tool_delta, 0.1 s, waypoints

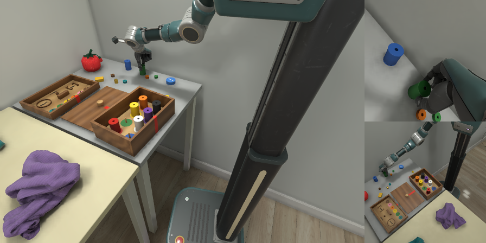R -212 502 1008, 1 100 0, 13 0 99, 20, tips 15 22 124, 15 70 126, 6 43 74, -10 40 66, -21 39 59. Base. Camera 550, 2 67 74, 100 -3 0

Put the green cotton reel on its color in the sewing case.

R500500500500500500484t501510498i501490498m500500498r500500498l501500498 B500500500
